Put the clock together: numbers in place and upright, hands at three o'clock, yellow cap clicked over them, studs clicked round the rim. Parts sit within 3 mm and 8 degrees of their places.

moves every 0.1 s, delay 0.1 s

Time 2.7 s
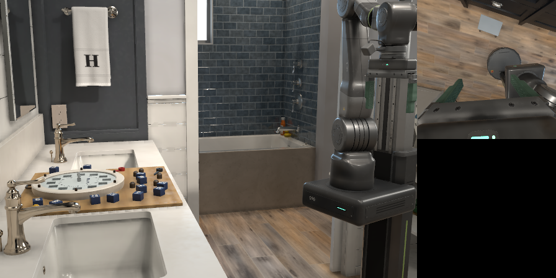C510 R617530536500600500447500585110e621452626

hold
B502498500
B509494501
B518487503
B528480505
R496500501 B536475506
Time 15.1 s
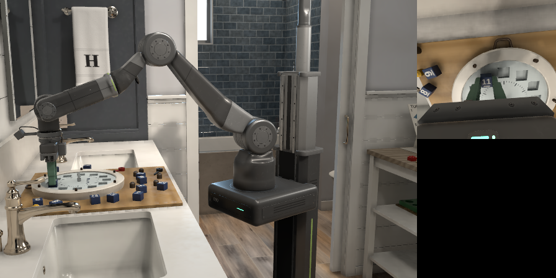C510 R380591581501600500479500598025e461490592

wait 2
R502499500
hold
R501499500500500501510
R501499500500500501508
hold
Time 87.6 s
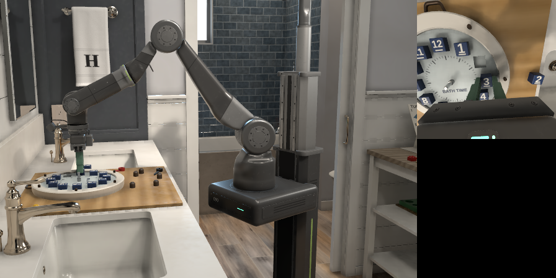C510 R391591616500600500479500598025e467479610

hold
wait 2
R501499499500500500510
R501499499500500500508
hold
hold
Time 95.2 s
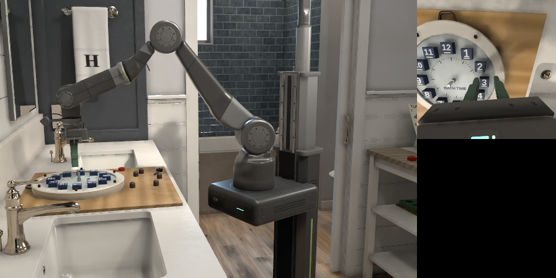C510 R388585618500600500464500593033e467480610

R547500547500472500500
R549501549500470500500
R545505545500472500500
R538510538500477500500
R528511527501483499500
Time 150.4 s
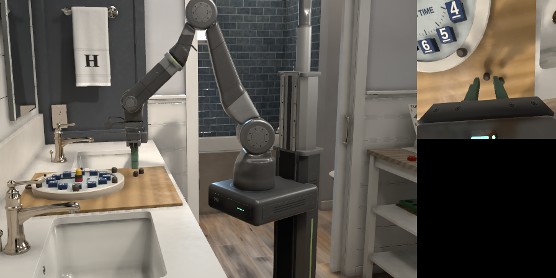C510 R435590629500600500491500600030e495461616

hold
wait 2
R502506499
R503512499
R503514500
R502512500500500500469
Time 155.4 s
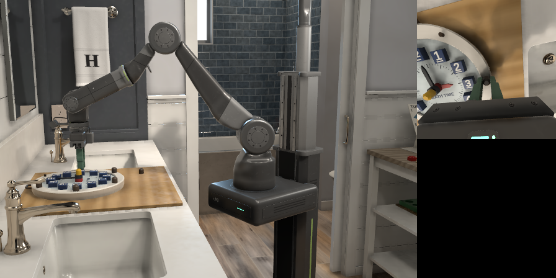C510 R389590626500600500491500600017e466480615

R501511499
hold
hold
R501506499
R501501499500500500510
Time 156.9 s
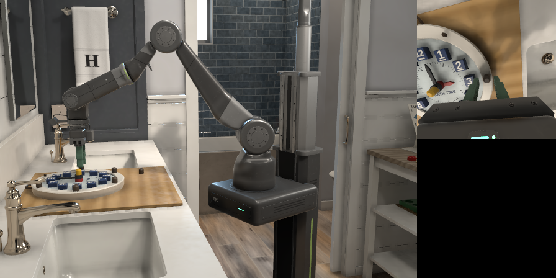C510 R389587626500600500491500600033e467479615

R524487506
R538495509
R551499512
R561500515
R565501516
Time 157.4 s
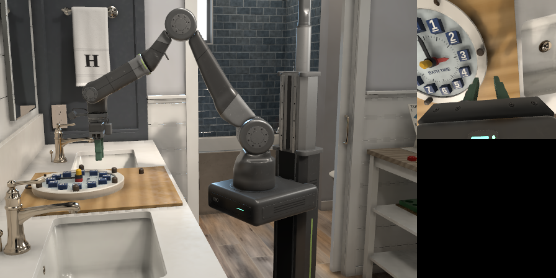C510 R408583631500600500491500600033e479470617

R563505516
R555511514
R545516510
R529515506
R515510503
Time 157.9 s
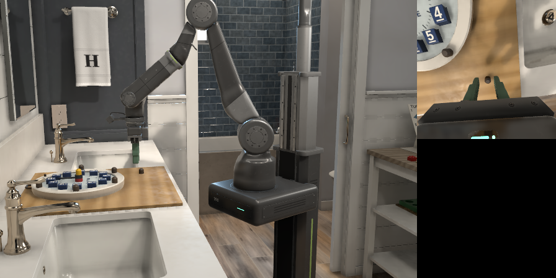C510 R437588638500600500491500600033e495461620

R506504501
R502501500
hold
hold
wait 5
R501506500
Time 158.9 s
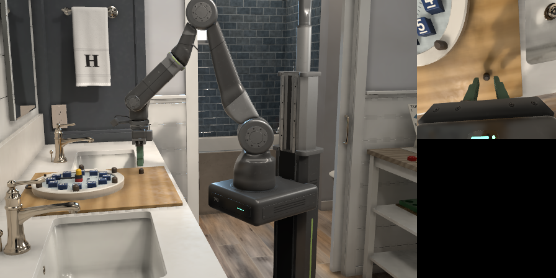C510 R439590639500600500491500600033e496461620

R502512499
R502515499
R502513500500500500467
R501508500
R501503500
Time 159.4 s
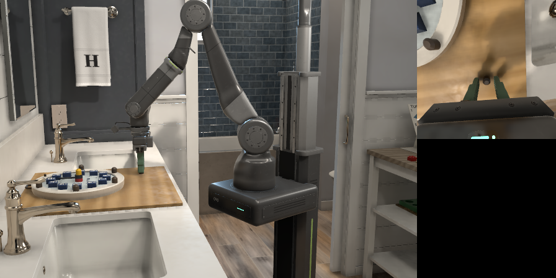C510 R439597639500600500491500600025e490463621

hold
hold
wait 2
R501493499
R499485498
R492474495
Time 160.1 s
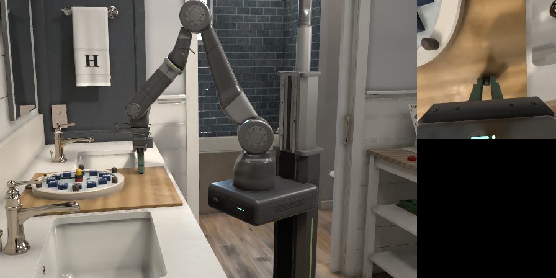C510 R439595639500600500491500600017e493462620

R482469491
R469475484
R457486479
R448494475
R444498474
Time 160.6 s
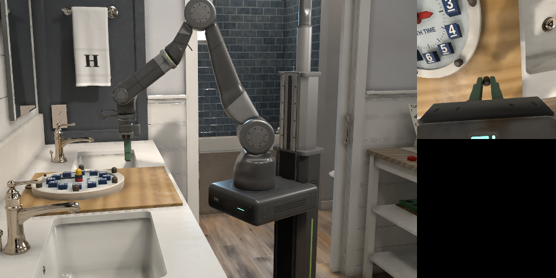C510 R426584632501600500491500600017e492462618

R444500473
R444500473
R444500473
R444500473
R445499474
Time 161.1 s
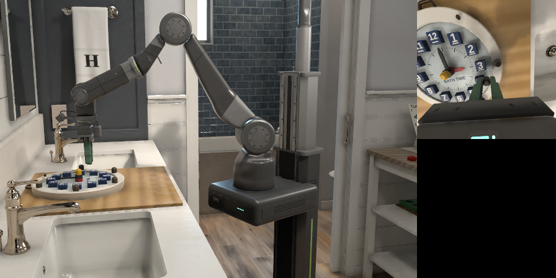C510 R392584617501600500491500600017e468479610

R447499474
R455499478
R464500483
R477499489
R489499494
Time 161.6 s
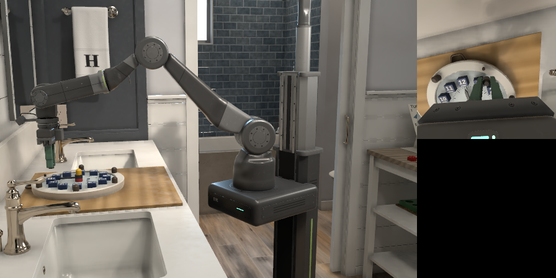C510 R367584605501600500491500600017e454495604

R497498498
hold
hold
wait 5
R502504500
R502509501
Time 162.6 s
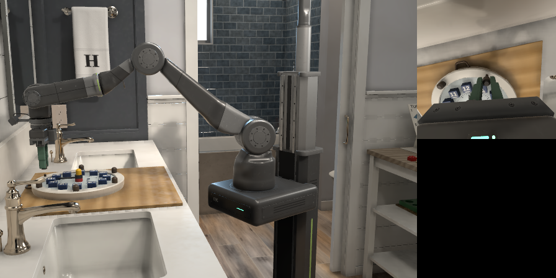C510 R365584605500600500491500600017e453496604

R502512501
R502510500
R502507500
R501504500
R501502500
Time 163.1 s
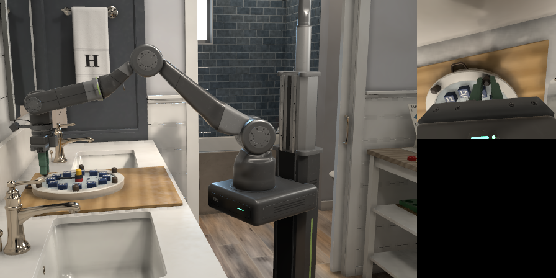C510 R365590605500600500491500600017e452498604

hold
hold
R502504499
R502509500
R502512500
R502514500
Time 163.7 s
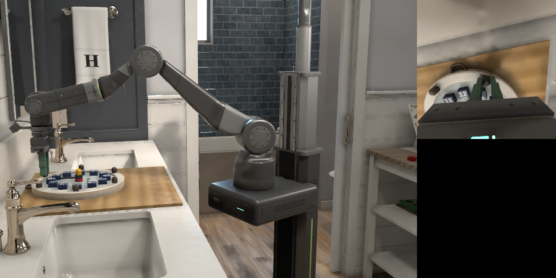C510 R365590605499600500491500600017e452498604

hold
hold
hold
R502507500
R502501500500500499510
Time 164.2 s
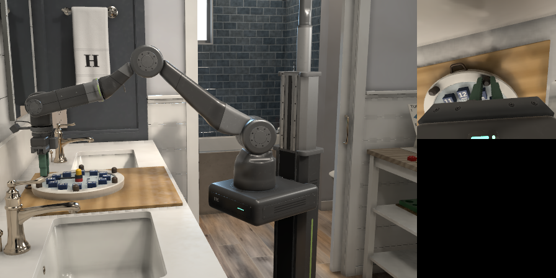C510 R365590605499600500491500600017e451498604

R502500500500500500507
hold
hold
R501498500
R501493500
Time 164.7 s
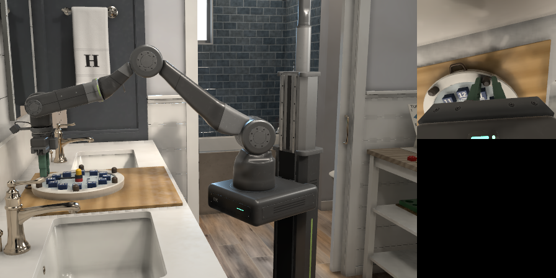C510 R365591605500600500491500600024e452498604

R502486499
R505475498
R509464497500500500540
R519457493500500500540
R531455488500500500540
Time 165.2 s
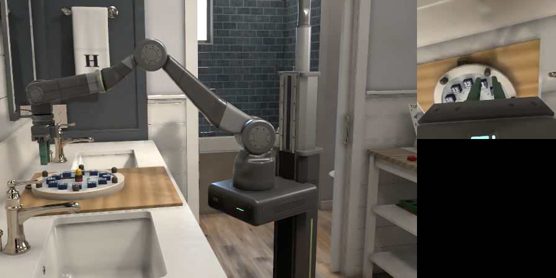C510 R367578604500600500491500600024e455493604

R540456484500500500540
R545460482500500500540
R547471482500500499540
R547482482500500499540
R544492483500500500531
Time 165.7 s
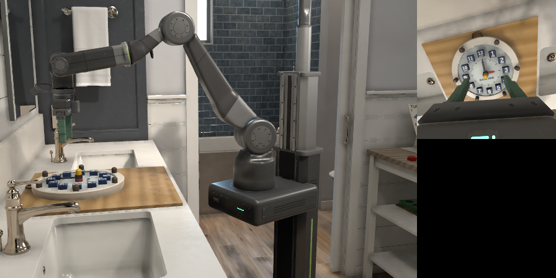C510 R389559595500600500491500600089e476474602

R539497484
R529499489
R518500493500500499500
R509500497
hold
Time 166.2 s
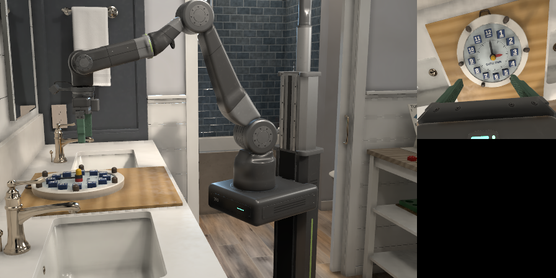C510 R405558589500600500491500600109e490465602

hold
hold
hold
hold
hold
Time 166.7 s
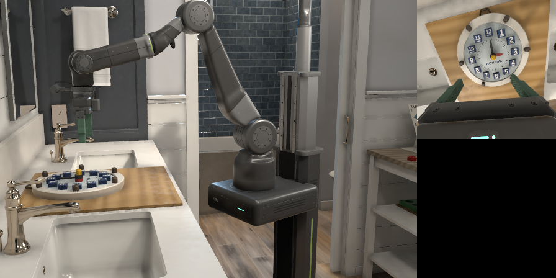C510 R405558589500600500491500600109e490465602

hold
hold
hold
hold
hold
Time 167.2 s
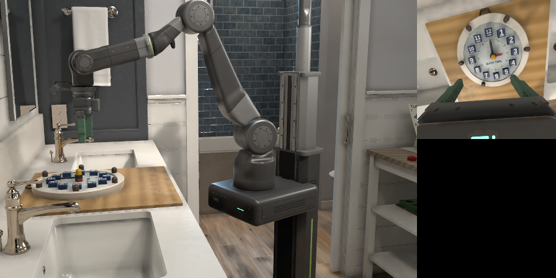C510 R405558589500600500491500600109e490465602

done
